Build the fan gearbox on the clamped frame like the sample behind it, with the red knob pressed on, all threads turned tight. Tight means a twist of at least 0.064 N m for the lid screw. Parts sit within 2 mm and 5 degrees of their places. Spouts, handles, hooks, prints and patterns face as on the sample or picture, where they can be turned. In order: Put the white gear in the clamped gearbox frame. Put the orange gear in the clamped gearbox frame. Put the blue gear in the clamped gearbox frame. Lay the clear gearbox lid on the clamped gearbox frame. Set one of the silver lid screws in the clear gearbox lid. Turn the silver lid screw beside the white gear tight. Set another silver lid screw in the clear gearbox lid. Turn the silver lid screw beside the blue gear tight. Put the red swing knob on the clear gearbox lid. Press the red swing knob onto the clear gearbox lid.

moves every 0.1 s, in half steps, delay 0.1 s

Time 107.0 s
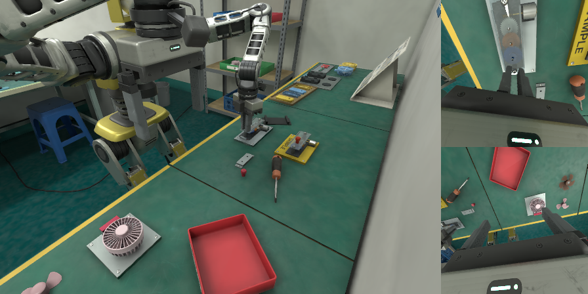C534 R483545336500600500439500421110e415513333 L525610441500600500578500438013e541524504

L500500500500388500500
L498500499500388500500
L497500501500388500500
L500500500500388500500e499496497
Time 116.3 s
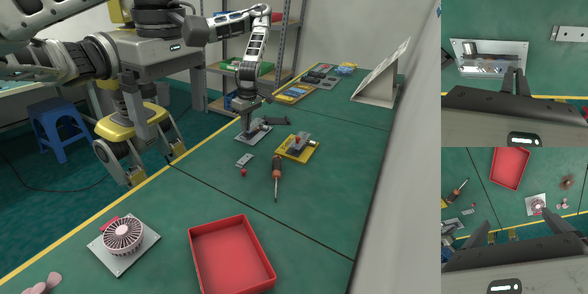C534 R483545336500600500439500421110e415513333 L525610441500600500419500441007e541523504

L500502500500572500500
L500502500500580500500e500498500
L500502500500578500500
L500502500500558500500
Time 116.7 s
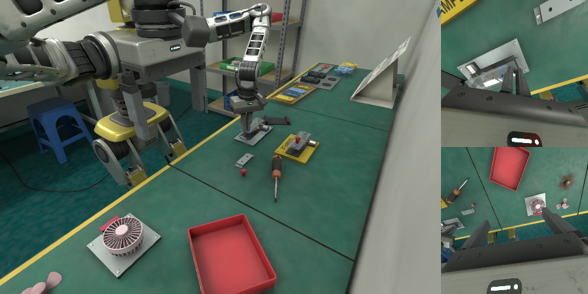C534 R483545336500600500439500421110e415513333 L525610441500600500400500493008e541523504

L500502500500536500500
L500502500500518500500
hold
hold
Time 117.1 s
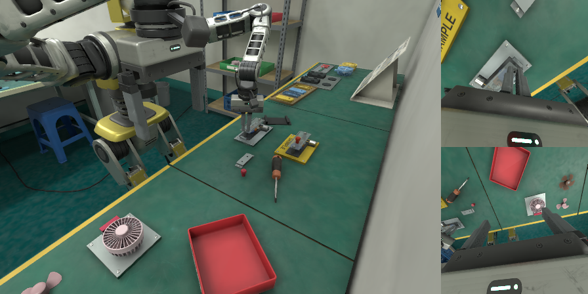C534 R483545336500600500439500421110e415513333 L525610441500600500401500510007e541523504

L500502500500500500510
L500502500500500500506
hold
hold
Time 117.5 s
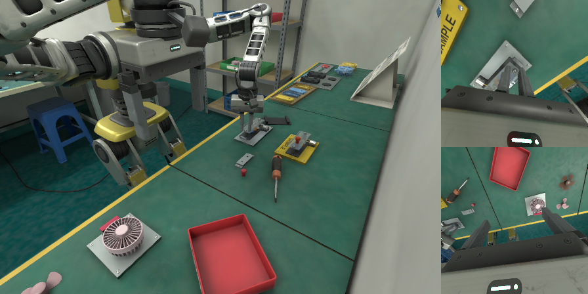C534 R483545336500600500439500421110e415513333 L525610441500600500401500511014e541523504

L500500500
L500492500
L499480497500498500500
L497468485500494500500
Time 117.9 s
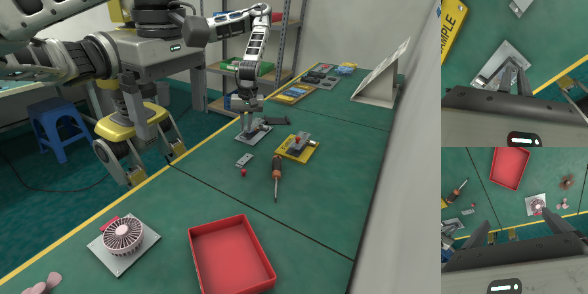C534 R483545336500600500439500421110e415513333 L525607440500600500400500510013e540523504

L495466468500490500523
L494478442500484500500e499482444
L491494422500478500500e499492419
L490504407500474500500e495502406
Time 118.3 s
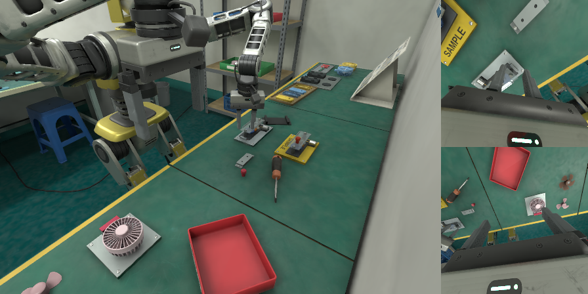C534 R483545336500600500439500421110e415513333 L524603429500600500400500499036e540520493

L488510402500472500500e489510400
L488512399498472499500e482512401
L488512399498472499500
L487512404498472499500
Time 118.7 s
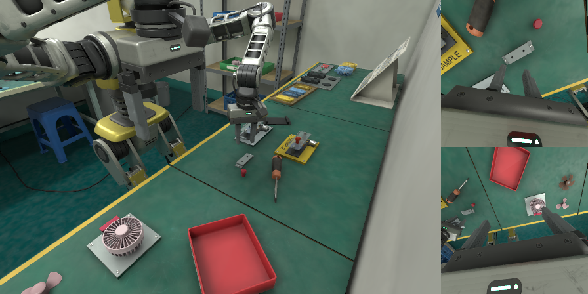C534 R483545336500600500439500421110e415513333 L521606404500600500403500475036e537522471

L488514411500474500500
L491516426500478500500
L493516443498484499500
L497520469498492499500
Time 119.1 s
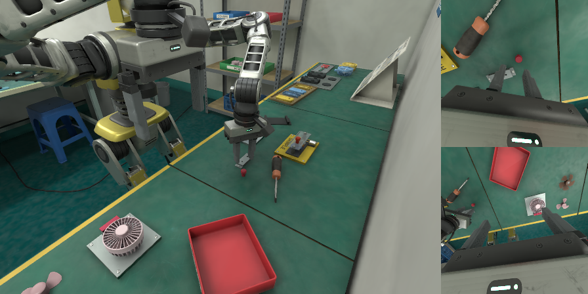C534 R483545336500600500439500421110e415513333 L519609389500600500408500461036e531528456

L500520488
L503514499
hold
hold
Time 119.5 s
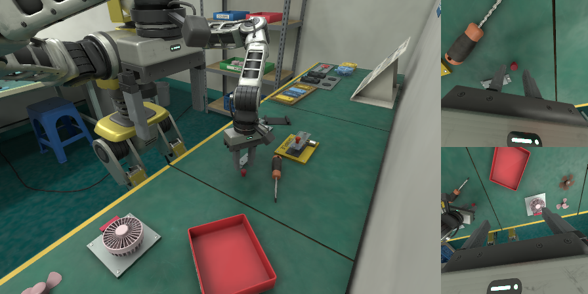C534 R483545336500600500439500421110e415513333 L519612389500600500408500461036e530530455

hold
L500510500
L500520500
L500524500
L500522500
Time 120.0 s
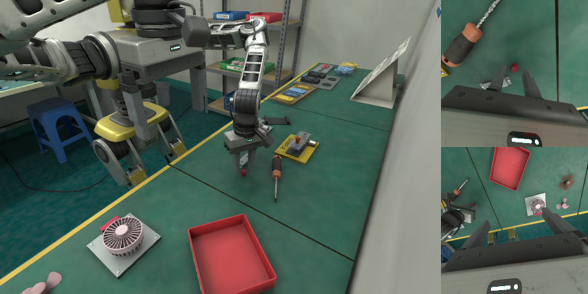C534 R483545336500600500439500421110e415513333 L519615389500600500408500461036e530532454

L500516500
L500508500
hold
hold
